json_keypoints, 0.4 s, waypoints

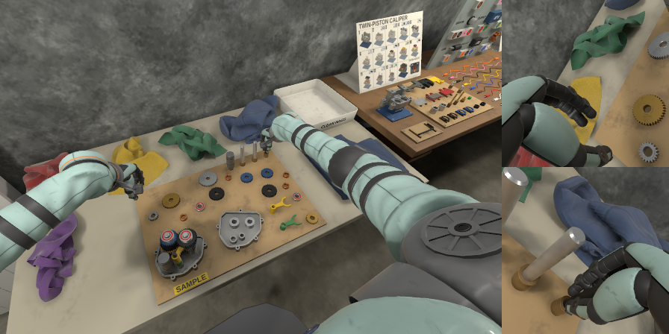R 617 -421 49, -1 0 -100, 99 -14 -1, 2, tips 13 31 105, 20 45 105, 6 46 105. L 555 29 162, 0 0 -100, -91 41 0, 33, tips 13 -17 104, 20 -62 106, 6 -62 105. Base. Camera 77 -40 688, 57 -33 -75, -49 -87 1
{"right": {"points": [617.5, -421.1, 168.9, 605.9, -419.6, 49.0, 627.6, -422.7, 48.8], "thumb": [13.2, 31.4, 105.1], "index": [20.2, 45.5, 105.4], "middle": [5.8, 46.2, 105.5]}, "left": {"points": [554.6, 28.2, 281.8, 530.6, 39.4, 161.9, 578.7, 18.1, 161.8], "thumb": [12.9, -16.7, 104.3], "index": [19.7, -61.6, 105.6], "middle": [5.5, -62.2, 105.2]}, "base": [0.0, 0.0, 0.000]}

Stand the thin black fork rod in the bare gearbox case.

{"right": {"points": [613.2, -417.1, 208.1, 602.7, -415.7, 88.2, 622.5, -418.5, 88.0], "thumb": [13.1, 40.4, 101.9], "index": [19.4, 42.7, 104.4], "middle": [5.0, 42.8, 103.6]}, "left": {"points": [555.4, 27.9, 281.4, 531.3, 39.3, 161.5, 579.5, 17.8, 161.4], "thumb": [12.9, -15.9, 104.5], "index": [19.7, -61.9, 105.7], "middle": [5.5, -61.8, 105.3]}, "base": [0.2, -0.1, 0.000]}
